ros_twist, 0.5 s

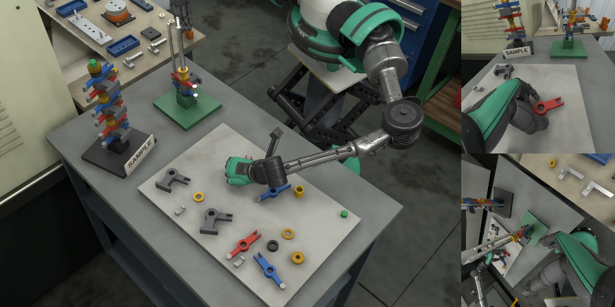R 403 -236 247, -2 99 -17, 40 -15 -90, 96, tips 15 -12 123, 21 106 124, 4 106 125, -13 107 122, -28 104 102. L 497 258 37, -35 -32 -88, -69 72 1, 29, tips 15 -16 124, 15 -77 125, 6 -43 74, -10 -40 66, -21 -39 59. Base. Camera 918 925 1079, -31 -55 -77, -86 50 -1

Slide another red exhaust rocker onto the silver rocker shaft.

right_twist: {linear: {x: 0.000, y: 0.000, z: 0.000}, angular: {x: 0.00, y: 0.00, z: 0.00}}
right_gripper: {position: 0.096}
right_thumb: {thumb_x: 0.000, thumb_y: 0.000, thumb_z: 0.000}
right_index: {index_x: 0.000, index_y: 0.000, index_z: 0.000}
right_middle: {middle_x: 0.000, middle_y: 0.000, middle_z: 0.000}
right_ring: {ring_x: 0.000, ring_y: 0.000, ring_z: 0.000}
right_little: {little_x: 0.000, little_y: 0.000, little_z: 0.000}
left_twist: {linear: {x: -0.001, y: 0.000, z: -0.002}, angular: {x: 0.00, y: 0.00, z: -0.01}}
left_gripper: {position: 0.022}
left_thumb: {thumb_x: 0.000, thumb_y: -0.010, thumb_z: 0.000}
left_index: {index_x: 0.000, index_y: 0.010, index_z: 0.000}
left_middle: {middle_x: 0.000, middle_y: 0.000, middle_z: 0.000}
left_ring: {ring_x: 0.000, ring_y: 0.000, ring_z: 0.000}
left_little: {little_x: 0.000, little_y: 0.000, little_z: 0.000}
cmd_vel: {linear: {x: 0.000, y: 0.000}, angular: {z: 0.000}}
